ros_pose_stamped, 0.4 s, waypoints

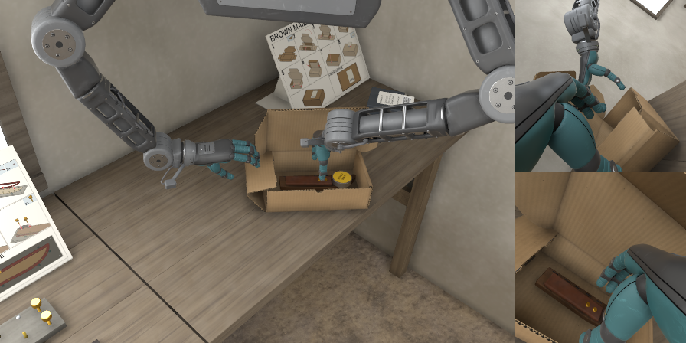R 72 -92 122, 3 0 -100, 97 25 3, 64, tips 15 7 125, 21 86 126, 4 86 125, -13 87 122. L 28 103 114, 39 -57 -72, -3 78 -63, 73, tips 15 -3 125, 21 -91 125, 4 -91 125, -13 -91 121. Base. Camera -967 -103 966, 75 13 -65, 17 -98 1
right_pose: {position: {x: 0.0717, y: -0.0922, z: 0.1222}, orientation: {x: 0.614, y: 0.789, z: 0.009, w: 0.009}}
right_gripper: {position: 0.0641}
right_thumb: {thumb_x: 0.0149, thumb_y: 0.0072, thumb_z: 0.1246}
right_index: {index_x: 0.0213, index_y: 0.0862, index_z: 0.1256}
right_middle: {middle_x: 0.0040, middle_y: 0.0864, middle_z: 0.1255}
right_ring: {ring_x: -0.0128, ring_y: 0.0874, ring_z: 0.1218}
left_pose: {position: {x: 0.0280, y: 0.1035, z: 0.1144}, orientation: {x: -0.080, y: 0.925, z: -0.323, w: 0.182}}
left_gripper: {position: 0.0731}
left_thumb: {thumb_x: 0.0148, thumb_y: -0.0027, thumb_z: 0.1246}
left_index: {index_x: 0.0210, index_y: -0.0908, index_z: 0.1251}
left_middle: {middle_x: 0.0042, middle_y: -0.0909, middle_z: 0.1250}
left_ring: {ring_x: -0.0125, ring_y: -0.0914, ring_z: 0.1213}
base: {forward: 0.0000, left: 0.0000, turn_left: 0.000}

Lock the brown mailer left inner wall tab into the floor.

right_pose: {position: {x: 0.1220, y: -0.0952, z: 0.0295}, orientation: {x: 0.614, y: 0.790, z: 0.011, w: 0.008}}
right_thumb: {thumb_x: 0.0150, thumb_y: 0.0070, thumb_z: 0.1246}
right_index: {index_x: 0.0213, index_y: 0.0860, index_z: 0.1255}
right_middle: {middle_x: 0.0040, middle_y: 0.0866, middle_z: 0.1255}
right_ring: {ring_x: -0.0129, ring_y: 0.0873, ring_z: 0.1218}
left_pose: {position: {x: 0.0280, y: 0.1043, z: 0.1144}, orientation: {x: -0.080, y: 0.925, z: -0.323, w: 0.182}}
left_gripper: {position: 0.0735}
left_thumb: {thumb_x: 0.0148, thumb_y: -0.0024, thumb_z: 0.1245}
left_index: {index_x: 0.0210, index_y: -0.0910, index_z: 0.1251}
left_middle: {middle_x: 0.0042, middle_y: -0.0911, middle_z: 0.1250}
left_ring: {ring_x: -0.0125, ring_y: -0.0916, ring_z: 0.1213}
base: {forward: -0.0001, left: 0.0000, turn_left: 0.000}
